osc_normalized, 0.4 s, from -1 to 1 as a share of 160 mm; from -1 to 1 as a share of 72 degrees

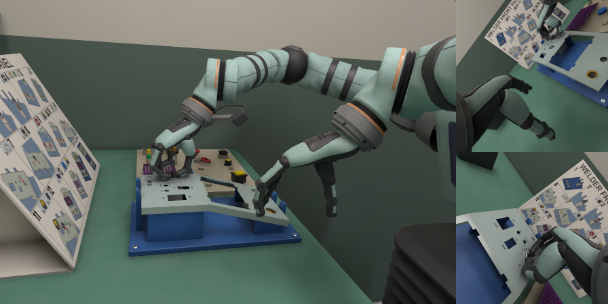R 672 -127 61, 0 1 -100, 93 37 0, 4, tips 14 26 90, 15 48 92, 5 38 54. L 503 57 97, 4 0 -100, -100 7 -4, 81, tips 13 10 103, 17 -88 105, 3 -88 105. Base. Camera 661 447 294, -15 -94 -29, -99 13 7

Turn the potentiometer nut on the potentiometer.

[-0.002, 0.000, 0.001, 0.002, 0.001, -0.275, 1.00, 0.000, 0.000, 0.000, 0.000, 0.000, 0.000, 0.000, 0.000, 0.000, 0.000, 0.000, 0.000, 0.000, 0.000, 0.000, -1.00, 0.000, 0.000, 0.000, 0.000, 0.000, 0.000, 0.000, 0.000, 0.000, 0.000, 0.000, 0.000]
